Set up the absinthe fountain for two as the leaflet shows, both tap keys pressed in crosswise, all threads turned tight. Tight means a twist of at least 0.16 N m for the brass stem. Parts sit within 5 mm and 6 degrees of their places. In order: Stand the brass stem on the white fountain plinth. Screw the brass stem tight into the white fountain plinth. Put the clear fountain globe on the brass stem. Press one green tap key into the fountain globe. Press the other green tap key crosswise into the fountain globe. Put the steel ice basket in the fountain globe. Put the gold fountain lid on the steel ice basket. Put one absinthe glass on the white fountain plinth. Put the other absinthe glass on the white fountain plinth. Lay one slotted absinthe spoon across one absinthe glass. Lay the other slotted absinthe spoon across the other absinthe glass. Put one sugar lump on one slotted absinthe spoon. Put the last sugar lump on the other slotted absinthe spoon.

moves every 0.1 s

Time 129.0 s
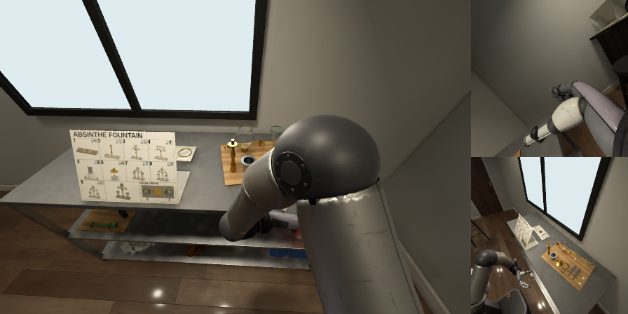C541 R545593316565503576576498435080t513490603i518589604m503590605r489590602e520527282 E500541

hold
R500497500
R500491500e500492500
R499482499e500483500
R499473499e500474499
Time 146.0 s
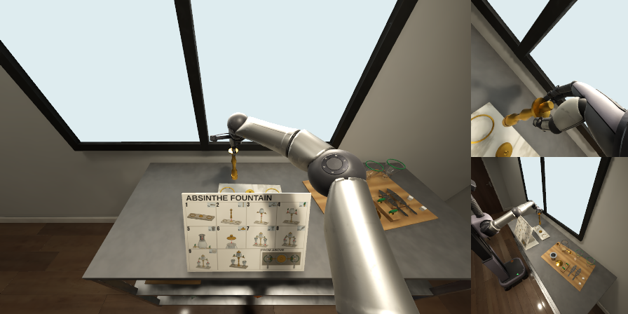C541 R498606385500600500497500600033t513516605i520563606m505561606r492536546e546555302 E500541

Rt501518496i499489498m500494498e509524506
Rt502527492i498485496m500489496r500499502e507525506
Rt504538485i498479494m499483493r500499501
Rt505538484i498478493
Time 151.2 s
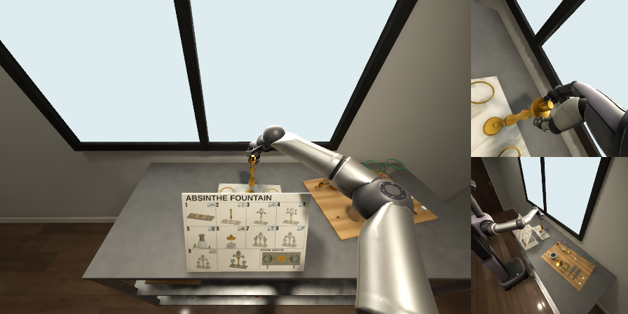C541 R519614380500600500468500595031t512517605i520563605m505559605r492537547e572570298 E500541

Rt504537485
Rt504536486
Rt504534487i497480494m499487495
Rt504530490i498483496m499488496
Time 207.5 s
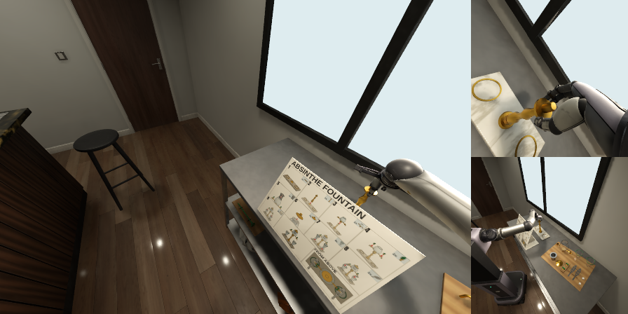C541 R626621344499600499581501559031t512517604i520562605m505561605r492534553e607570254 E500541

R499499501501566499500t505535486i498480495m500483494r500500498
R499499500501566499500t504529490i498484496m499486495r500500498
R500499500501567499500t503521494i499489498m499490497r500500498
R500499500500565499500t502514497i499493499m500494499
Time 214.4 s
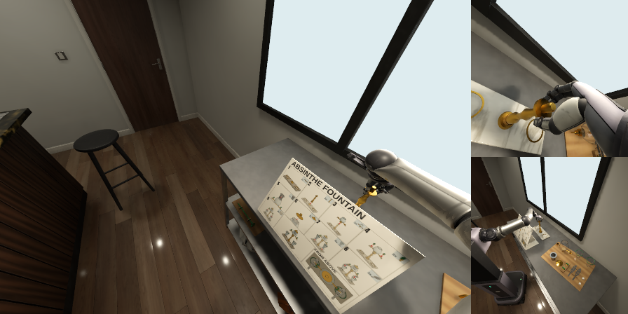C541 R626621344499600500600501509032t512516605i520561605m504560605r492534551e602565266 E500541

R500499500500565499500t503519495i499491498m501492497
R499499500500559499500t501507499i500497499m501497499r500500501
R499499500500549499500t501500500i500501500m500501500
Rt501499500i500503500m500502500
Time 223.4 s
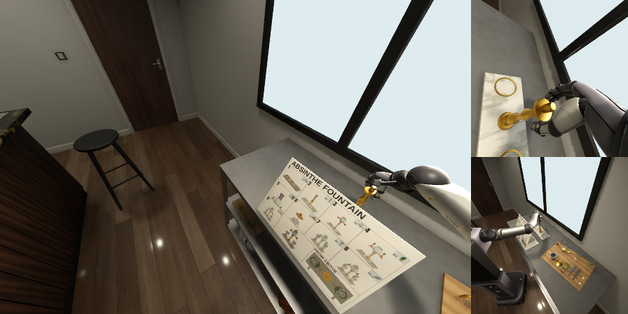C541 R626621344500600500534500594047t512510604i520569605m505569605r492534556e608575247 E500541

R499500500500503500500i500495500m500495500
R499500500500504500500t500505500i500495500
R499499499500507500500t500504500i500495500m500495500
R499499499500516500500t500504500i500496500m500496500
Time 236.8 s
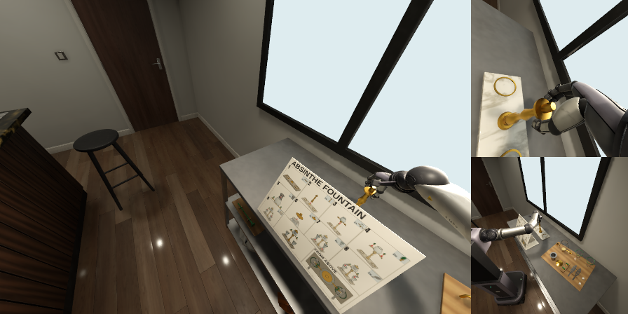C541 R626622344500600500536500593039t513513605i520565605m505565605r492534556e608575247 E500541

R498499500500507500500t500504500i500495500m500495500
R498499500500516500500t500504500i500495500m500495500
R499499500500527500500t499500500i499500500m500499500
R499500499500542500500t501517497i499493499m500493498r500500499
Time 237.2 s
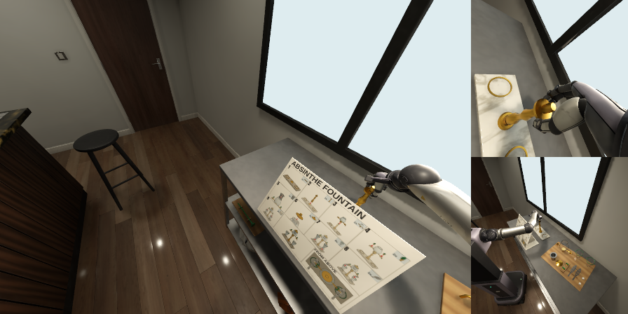C541 R626622344500600500553500585036t512514605i520563605m505563606r492534556e608574248 E500541

R499500499500554500500t504533489i498485496m499485494r500500497
R499499500500561500500t506542481i498478493m499479491
R499499500500565499500t506540482
R500498501501566499500i497477493m499479491r500500498
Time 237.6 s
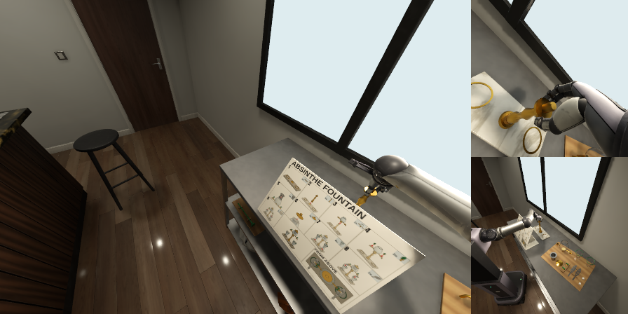C541 R626622344499600499590501543032t512518604i521562605m505561605r492534553e605566258 E500541

R500498501501567499500t506536485i497480494m499481493r500500498
R500498500500567499500t505531489i497484496m500485495r500500498
R500498500500565499500t504521494i498490498m501491497
R499498500500558499500t501508499i500497500m500497500r500500501
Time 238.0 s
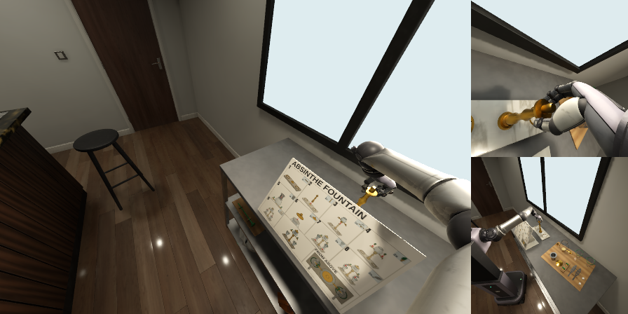C541 R627622343500600500593500464033t511515605i520561605m505560605r492534551e595561276 E500541

R499498500500548499500t500501500i501502500m499501500
R498499500501530500500t501500500i501503500m499503500
R498499500501512500500t502499500i500505500m500504500
R498499499500492500500t502498500i500505500m500504500
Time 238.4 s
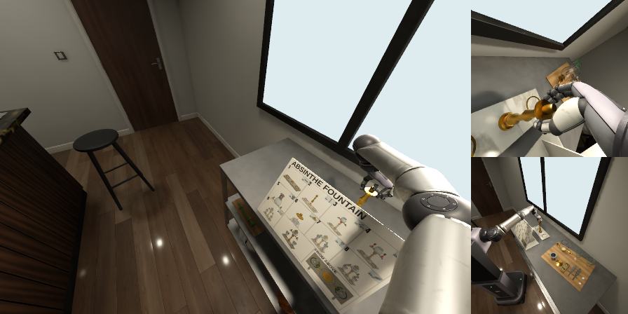C541 R626622344500600500577500436037t511513605i521563605m504563605r492534552e587565286 E500541

R499498499500475500500t502493500i500507500m501508500r500500502
R500498498500458500500t501495500i499503500m501505500e530490461
R499499499500446500500t501498500m501502500r500500503
R498499499500438500500
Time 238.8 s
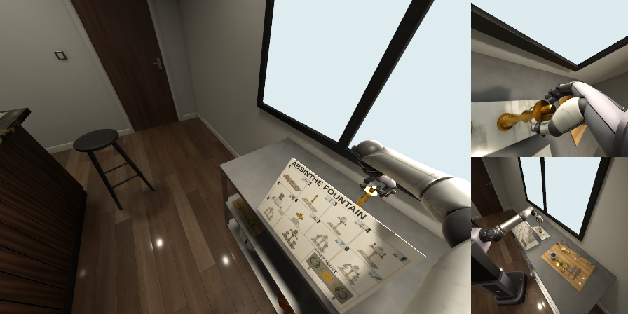C541 R627622344500600499597500477047t512508605i520568605m505569605r492534554e594562277 E500541

R497499499501435500500
R497499499501433500500t500501500
R497499500501433500500
R497499500500433500500t500501500
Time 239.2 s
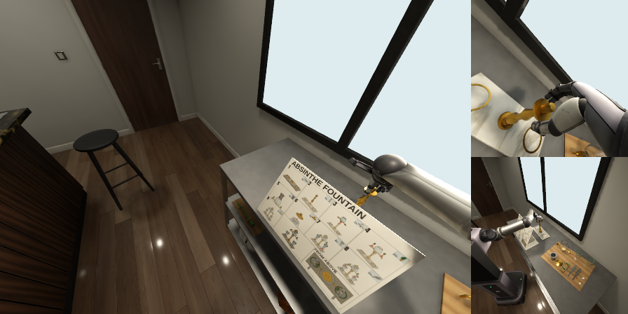C541 R627622344499600500588501548046t513509605i520568605m505568605r492534555e604566259 E500541

R498499500500434500500
R498499500501441499500
R499499500502452499500t500504500i500496500m500496500
R500499500502470499500t500505500i500495500m500495500
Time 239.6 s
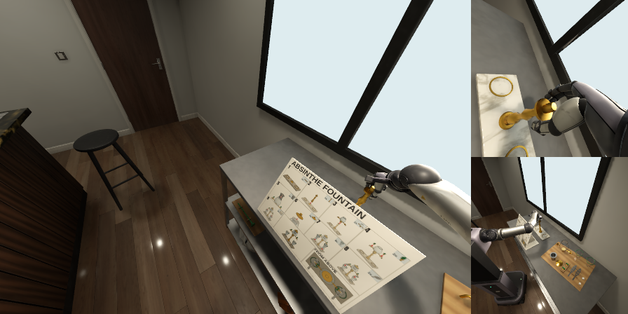C541 R626622344500600500543500590043t513511605i520567605m505566605r492534555e608574248 E500541

R500499500501486499500t500505500i500495500m500495500
R499499500500497500500t500505500i500495500m500495500
R499499500500502500500t500504500i501500500m500496500
R499499499500503500500t500508499i500496500m500496499
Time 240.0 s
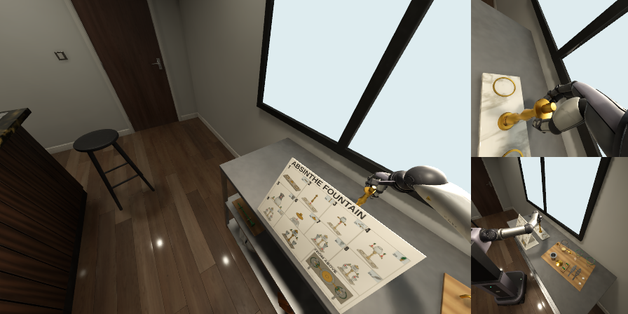C541 R626622344500600501538500592036t512514605i520564605m505563606r492534555e608575247 E500541

Rt502525493i499488497m500489496r500500498
Rt504539484i498480494m499481492
Rt505541481i497478493m499480491r500500497
Rt505541481i497477493m499478491
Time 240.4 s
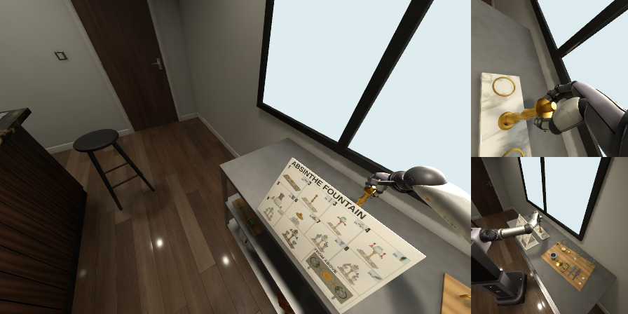C541 R626622344500600501539500592031t512518604i520562605m504561605r492534553e608575247 E500541

Rt505538484i497478494m500480493r500500498
R499499500500502500500r500500498
R499499500500508500500t505536485i498479494m501482493r500500498
R499499500500515500500t504531488i498483495m501485494r500500498
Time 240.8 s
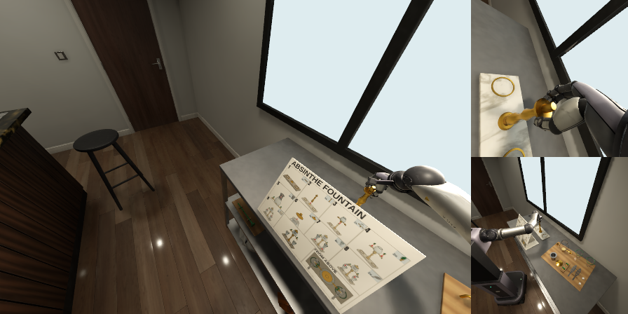C541 R626622344500600501543500590031t512517605i521562605m504561605r492534550e608575247 E500541

R499499500500521500500t503526492i498486497m501487496r500500498
R499499500500523500500t503521494i497488497m501489496r500500498
R499499500500524500500t503519495i497490498m501491497r500501498
R499499500500525499500t503518496i498490498m500492497
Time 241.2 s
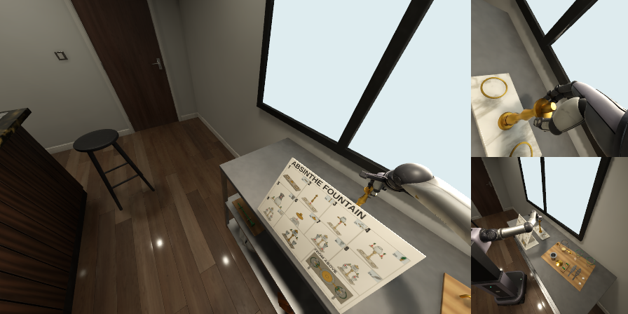C541 R626622344500600500564500577033t512516604i520562605m505561605r492534548e608573249 E500541

R499499500500525499500t503521495i498489498m500490497
R499499500500525500500t504531490i498484496m500485495r500501499
R499499500500525500500t506541482i498479493m500480492
R499499499500525500500t508543480i497478493m499479491
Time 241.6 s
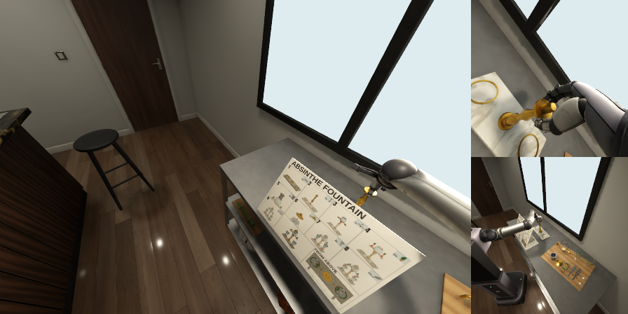C541 R626622344500600500583500556031t509516604i521561605m506561605r492536547e606569254 E500541

R499499499500525500500t509544480i497477493m499478491
R499498499500524500500t510542480
R499499499500500500500t510540483i497479494m499480492
hold
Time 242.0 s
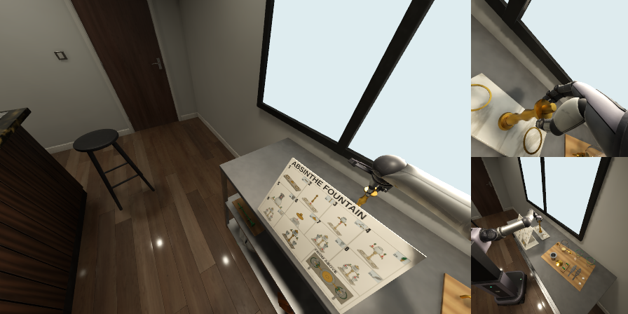C541 R626622344500600500591500540031t507517604i521560605m506561605r492536547e605566258 E500541

R499499499t513540482
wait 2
Rt510539484m501482493
Rt505520495i498490497m501491497
Rt500499500i501500500m499500500
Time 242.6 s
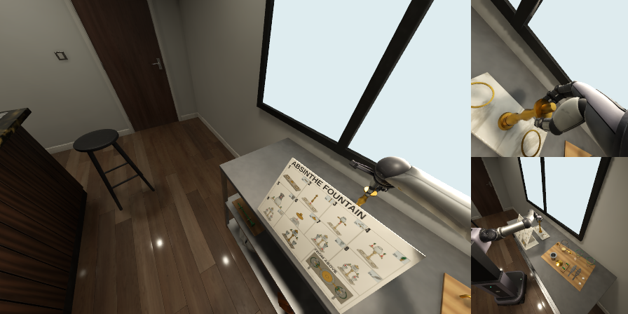C541 R626622344500600500588500548032t510516604i520561606m504560605r492536547e605567256 E500541

Rt500498500i500502500m499501500
Rt500497500i500503500m499502500
Rt500497500i499504500m500504500
Rt501492500i499508500m500509500r500499502
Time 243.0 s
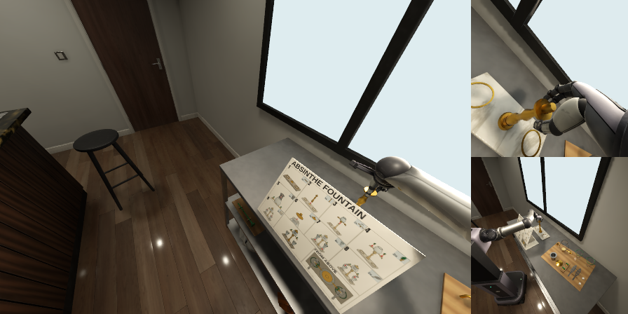C541 R626622344500600500588500548038t510513604i520564606m503563605r492536547e605567256 E500541

Rt502492500m501509500r500499504
Rt502495500m502505500r500499504
Rt502499500i500501500r500499505
Rt501501500r500499505
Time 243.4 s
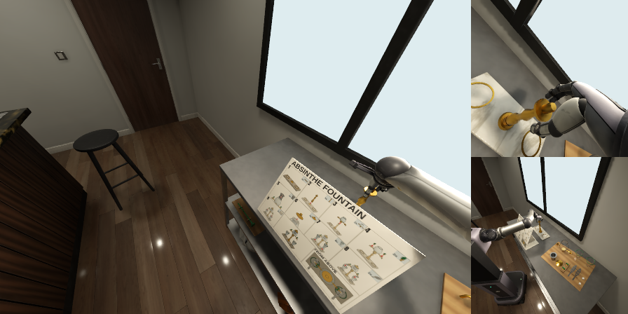C541 R626622344500600500588500548052t512506605i520571606m505571605r492534551e605567256 E500541

hold
Rt500501500
R499492500
R499482499
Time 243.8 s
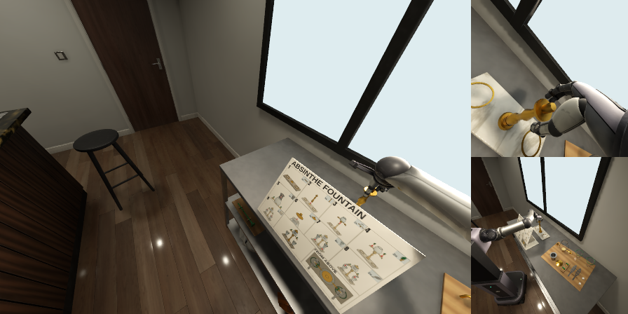C541 R626621344500600500588500548051t512507605i520571606m505570605r492534555e605567256 E500541

R499472499
R499467499
R499471499
hold
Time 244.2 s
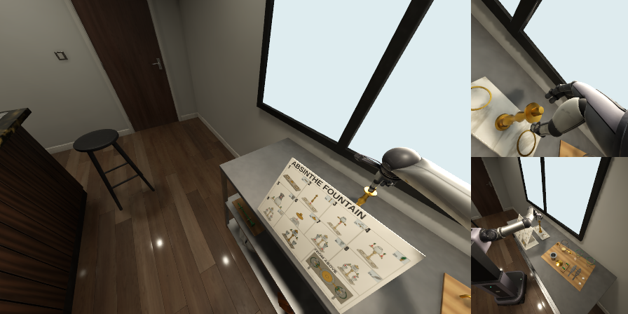C541 R626614344500600501588500548050t512507605i520571606m505570605r492534555e605565256 E500541

R499491500
hold
hold
hold
hold
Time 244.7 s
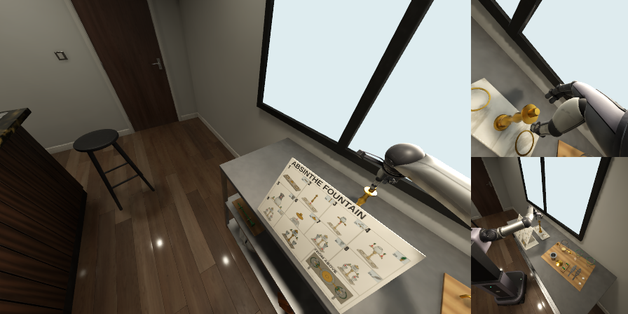C541 R626610344500600500588500548050t512507605i520571606m505570605r492534555e605564256 E500541

Rt500498500i500503500m500502500r500500502
Rt500492501i499510501m500507501r499499514
Rt500486500i498515500m499513501r498512536
Rt500485498i498514498m498516499r498537545
Ri499509498m498513499r499550533
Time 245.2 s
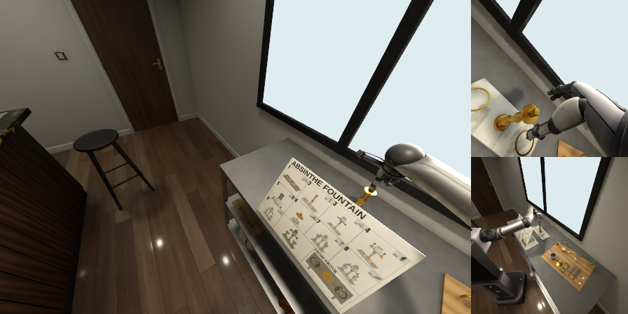C541 R626611344500600500588500548076t512495605i518585606m504582606r490542590e605564256 E500541

Rr499546513
Rr500523501
Rr500512498
hold
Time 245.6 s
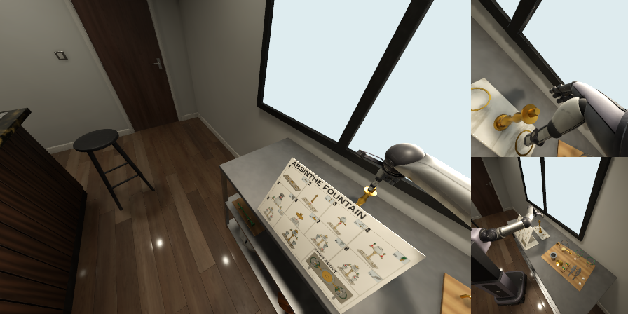C541 R626611344500600500588500548080t512490603i518589604m503590605r490586603e605564256 E500541

R501500496502502500500t500501501i500498501m500498500r500502499
R506503491504505501500
R516507480508510503500t501499500i499500500m500501500r500501500
R528511467513515504500i500501500m500501500
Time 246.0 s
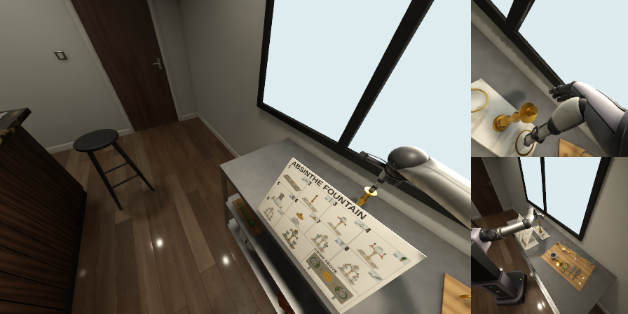C541 R628611341499600504590499544080t512490604i518588605m503588605r490588602e607567253 E500541

R537514454516518505500
R543514446517519506500
R545513442515518505500
R544511443512516504500
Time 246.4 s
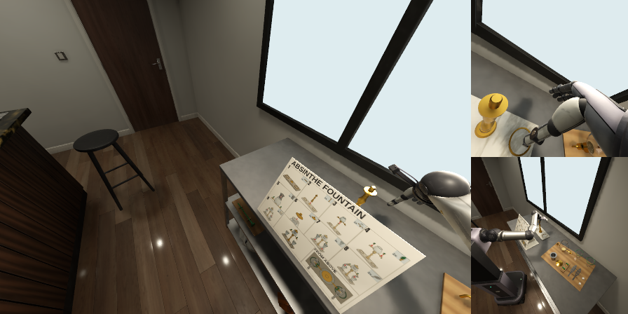C541 R641615327495597522597499525080t513489603i518589604m503589605r490590602e608589238 E500541

R541508446509513503500
R537506452507511502500
R533505456505509502500
R530503460503508502500
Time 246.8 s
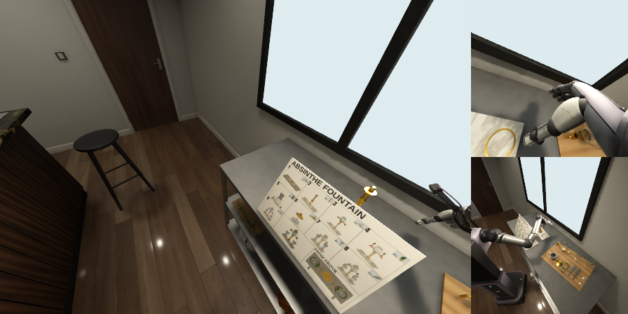C541 R654618311495595532599501512080t513489603i518589604m503589605r490590602e604602228 E500541

R531503458502507502500
R535502453501507501500
R537502451500507501500
R534501454499507501500
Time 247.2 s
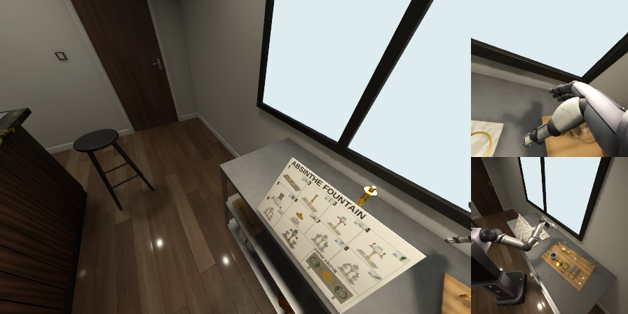C541 R665619297496594534600503505080t513489603i518589604m503589605r490590602e602606223 E500541

R530500458497506501500
R528500460496506500500
R528500459495506500500
R529500458494506500500
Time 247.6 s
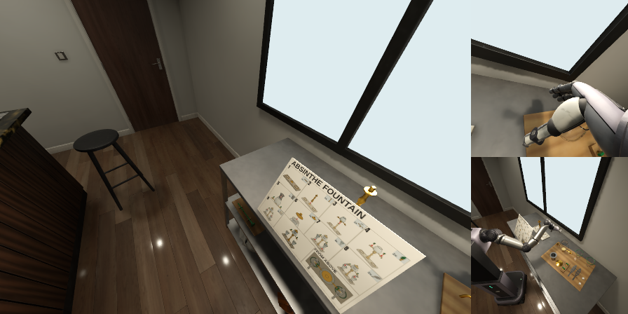C541 R675619284497595531600504498080t513489603i518589604m503589605r490590602e602605221 E500541

R530499456491505500500
R531499454489505500500
R532498452486506500500
R532498451483506499500
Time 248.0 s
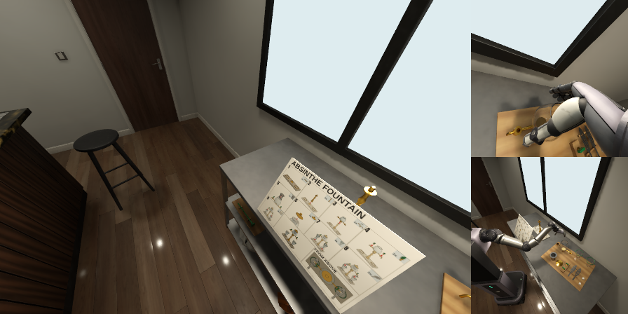C541 R686619269498598521600504492080t513489603i518589604m503589605r490590602e603601221 E500541

R529498454482505499500
R524499461483504499500
R516499473487503499500
R508499485492502499500
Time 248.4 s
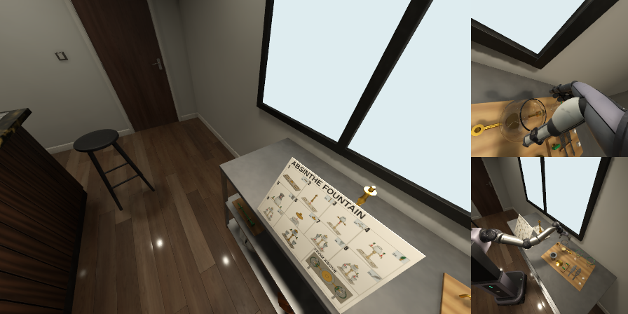C541 R694619256499600505599501487080t513489603i518589604m503589605r490590602e606594223 E500541

R503499493
hold
hold
hold
hold
